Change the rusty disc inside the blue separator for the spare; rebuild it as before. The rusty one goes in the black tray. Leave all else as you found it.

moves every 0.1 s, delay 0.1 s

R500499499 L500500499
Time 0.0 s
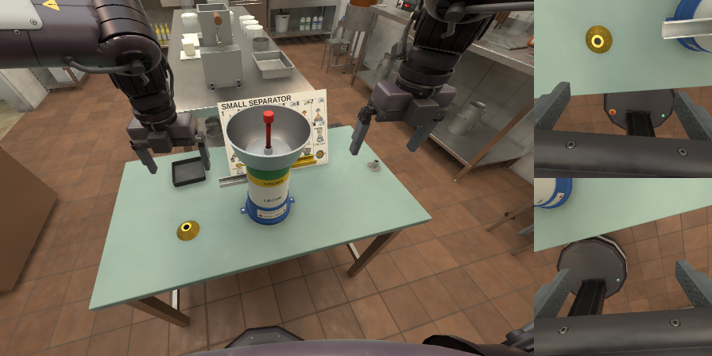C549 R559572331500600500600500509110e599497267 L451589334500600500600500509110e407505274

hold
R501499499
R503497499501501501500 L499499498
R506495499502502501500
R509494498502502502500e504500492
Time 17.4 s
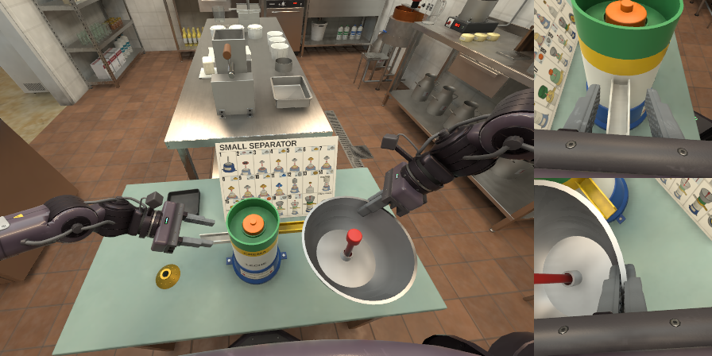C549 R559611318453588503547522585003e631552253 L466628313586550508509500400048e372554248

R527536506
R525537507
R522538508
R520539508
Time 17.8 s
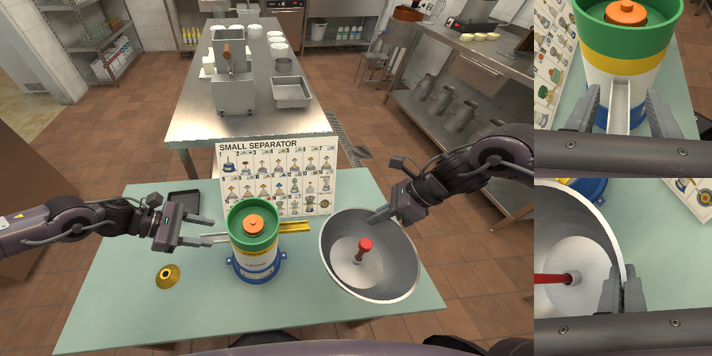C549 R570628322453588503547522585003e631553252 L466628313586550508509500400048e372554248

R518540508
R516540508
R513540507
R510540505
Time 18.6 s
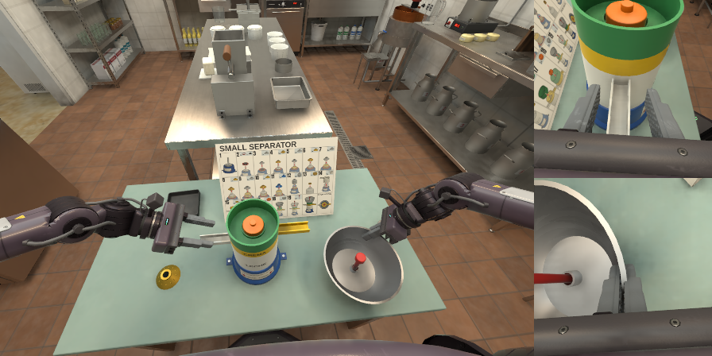C549 R579662327454589503547522585003e627556265 L465629313586550508509500400048e372555248

R499509499
R499507498500500500537
hold
hold
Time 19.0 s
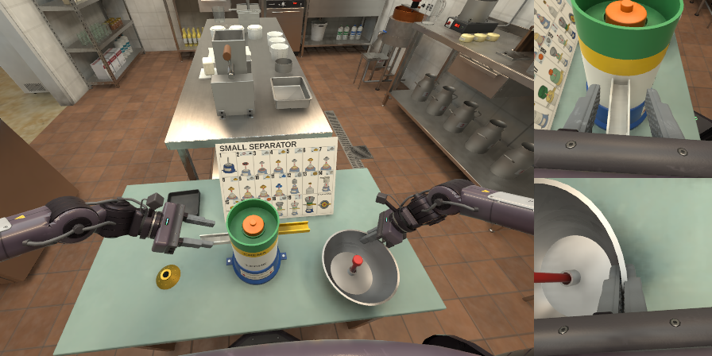C549 R579666327453588503547522585003e627557266 L466629313586550508509500400048e372554248

hold
hold
hold
hold
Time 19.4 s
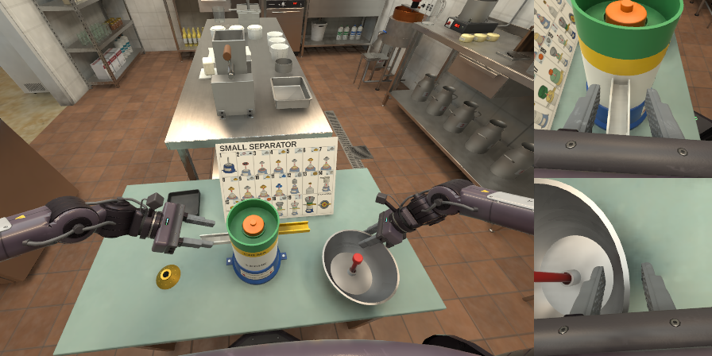C549 R579666327454589503547522585040e627557267 L466629313586550508509500400048e372554248

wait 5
R499499499
hold
hold
hold
R501496499 L502503500
R504491499 L505508500
R508484499 L509514501
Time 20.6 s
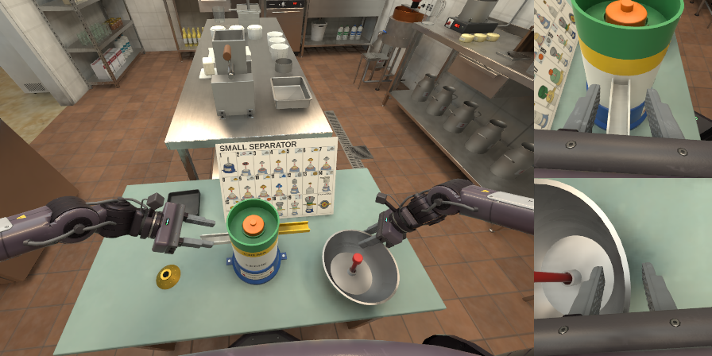C549 R579665327454589503547522585040e627557266 L466630314586550508509500400048e372555249

R511478498 L513518501
R512475498 L513518501500499500500
R512476498 L511514500
R509482499 L507510500
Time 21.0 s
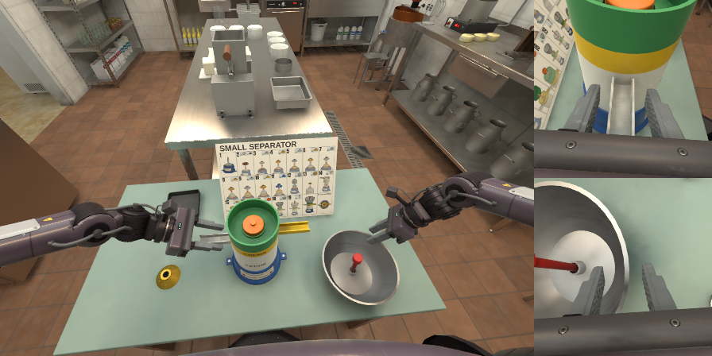C549 R584656326454589503548522585040e629555259 L472638314586550508510500400048e375558256

R505489499 L504506499
L502502499
R500498499
hold
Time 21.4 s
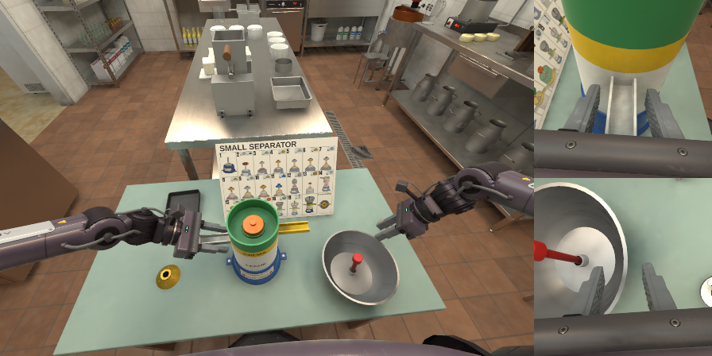C549 R586652326454589503547522585040e629555258 L474640315586550509510500401048e375559258

R499499499 L499499499500500499460
L499499499500500499460
L499500499500500500460
L499500499500500500460
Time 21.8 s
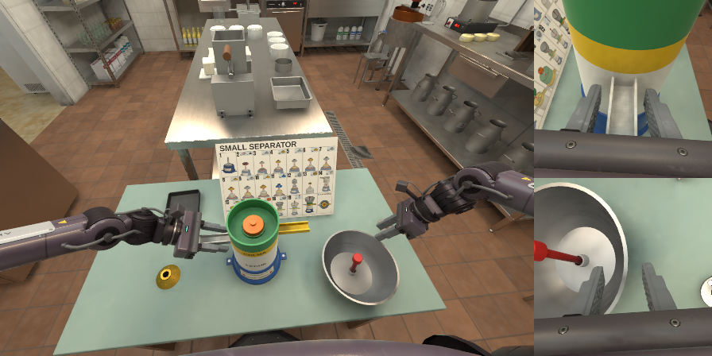C549 R586652326454589503547522585040e629555258 L473640315586550509510500401038e375559258

L500500499500500500469
hold
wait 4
L500495499
L499489499
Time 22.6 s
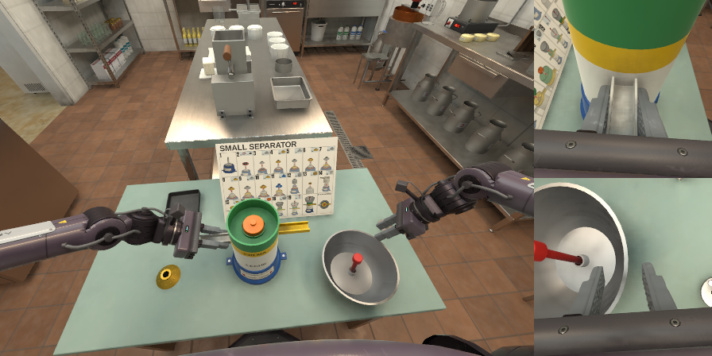C549 R586652326454589503547522585040e629555258 L473640315586550509510500401026e375559257

L500479499
L500472499e496490493
L500468499e496488492
L499467499e496491489
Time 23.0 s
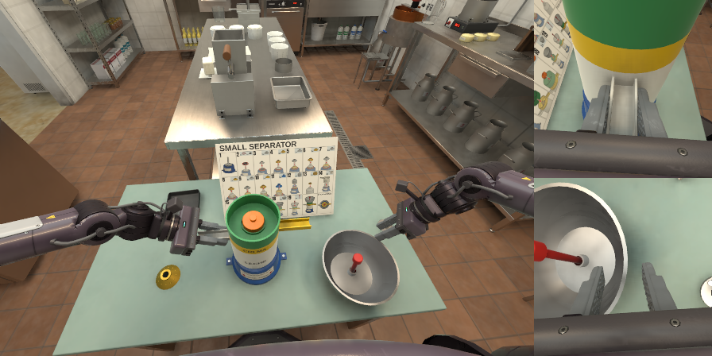C549 R586651326454589503547522585040e629555258 L474633314585551509510500401026e374556255

L499467499
L499468499
L500467499
L500467499
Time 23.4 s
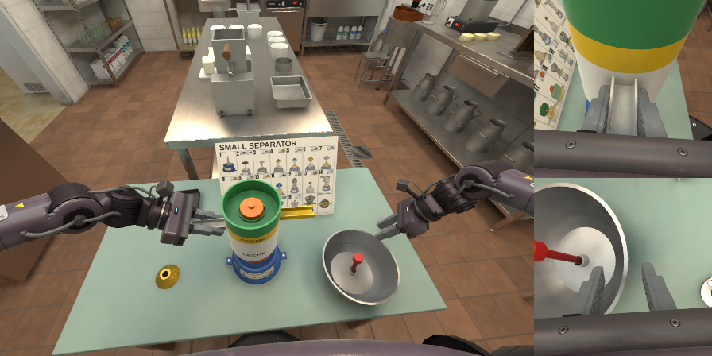C549 R586651326454589503547522585040e629555258 L473619315585551509510500401026e372552249

L500467499
L499467499
L492469501
L484473503
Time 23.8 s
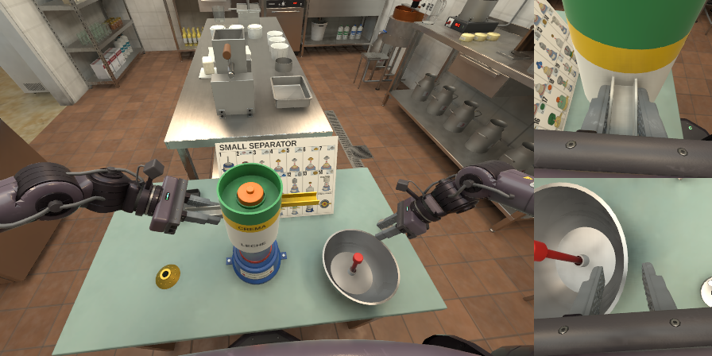C549 R586651326454588503547522585040e629555258 L473605315585551509510500401026e371550245

L473481506501498498500
L464490508501497498500
L458502510500496499500
L457513510500496499500
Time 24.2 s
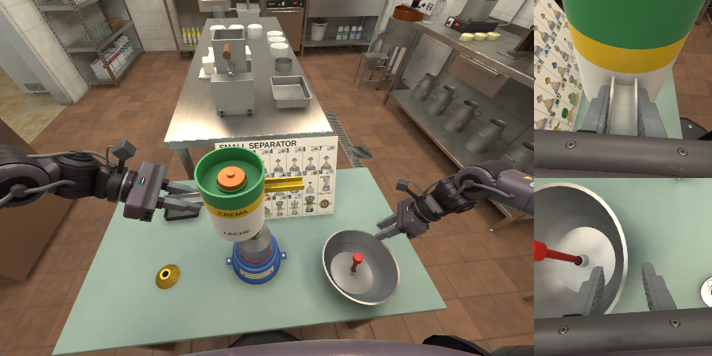C549 R586651326453588503547522585040e629555258 L460597318585551511513500401026e370550237

L460524509500496499500
L464531509500495499500
L469535507500495499500
L472538506501495499500
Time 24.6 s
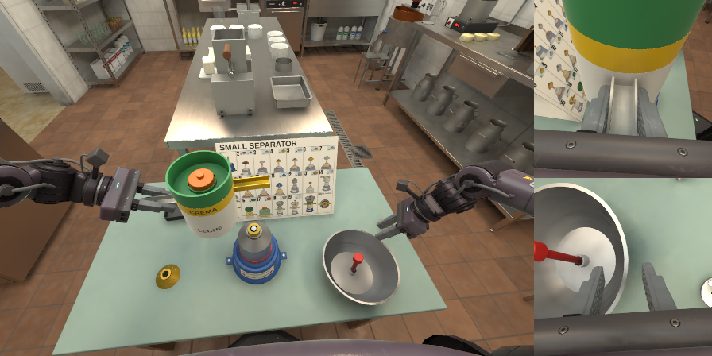C549 R586651326454589503547522585040e630555258 L445607322585551515518500402026e370552235

L476540505501496499500e502501508
L480542504500496499500
L483543504500495499500
L486545503500495499500
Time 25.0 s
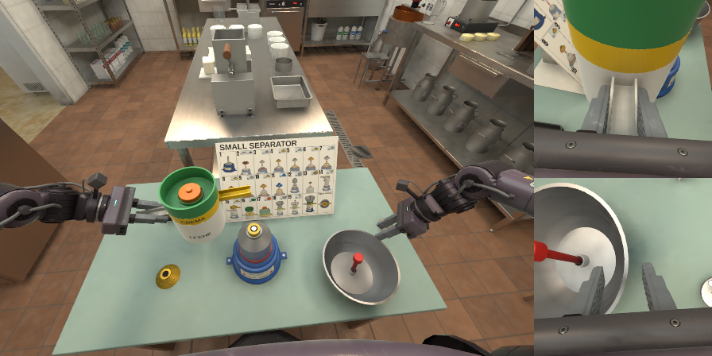C549 R586651326454589503547522585040e630555258 L433627325583551522526500403026e370554239

L489545502501496499500
L492544501501496499500
L496540500500496499500
L499533500500497499500
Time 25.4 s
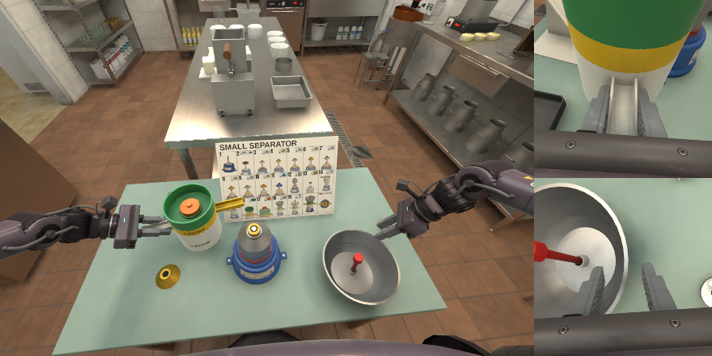C549 R586651326454589503547522585040e630555257 L429646326582551527532500405026e371558245

L500524499
L500517499
L500510499501500498500
L501507499501500498522
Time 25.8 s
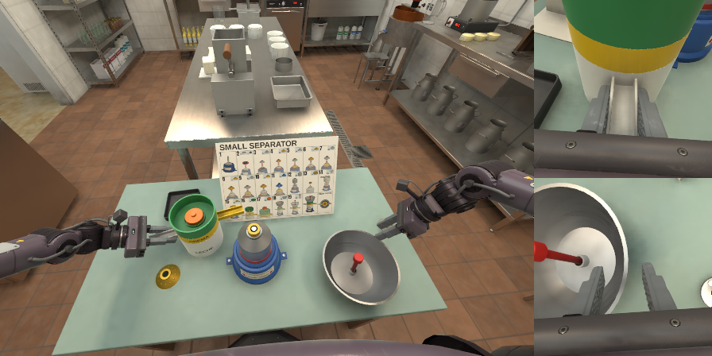C549 R586651326454589503547522585040e630555257 L428659327581551529534500406026e374564251

hold
hold
hold
hold
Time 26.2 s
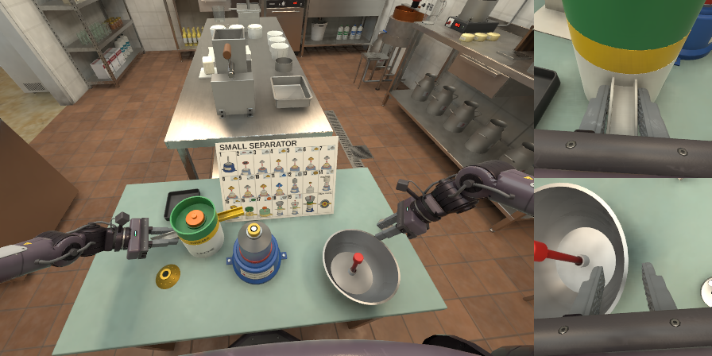C549 R586651326454589503547522585040e630555258 L428660327582550529534500406036e374565251

hold
hold
hold
R494497498500500500508 L498497498
R487493498 L495494497
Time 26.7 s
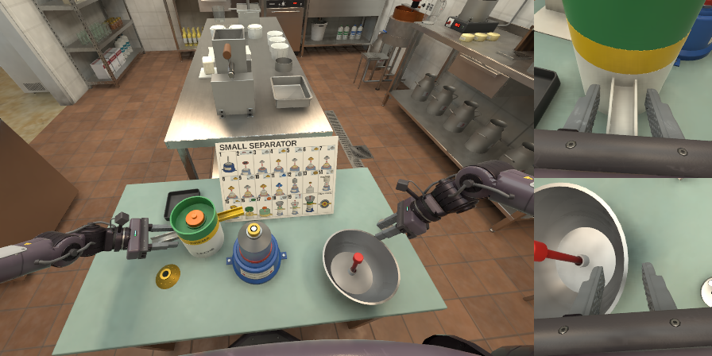C549 R586651326454589503547522585040e630555258 L428660327582550529534500406048e374565251

R477488497499501499500 L491488495
R467485496499502498500 L487482494
R458481495498504496500 L486480494
R455480494497506495500 L487481495
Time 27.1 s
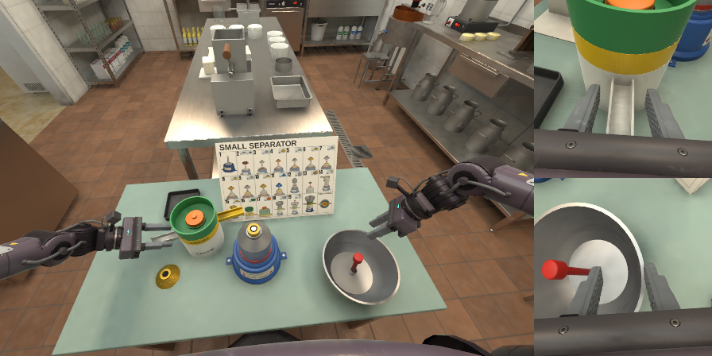C549 R576646325455589502549523584048e629554258 L424655325582550530534500406048e372562247

R454480495497507494500 L490486496
R454480495496507493500e490489531 L494491497
R454480495496507492500
R455480495497508492500
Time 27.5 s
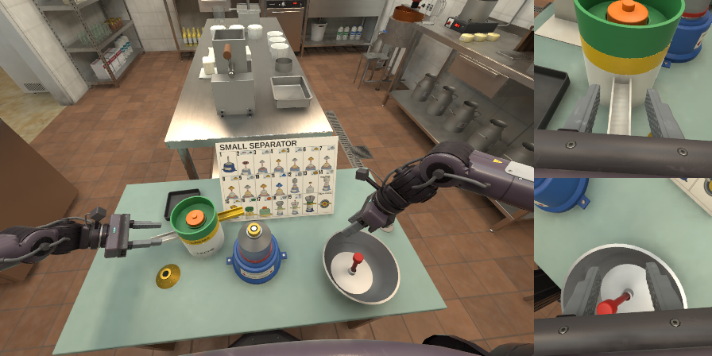C549 R556638323464593502559522578048e627552267 L420649324582550530534500406048e371559243

R455481493497508493500
R454480494497508493500 L500499499
R454480494498508493500e460481546
R454481494498508493500
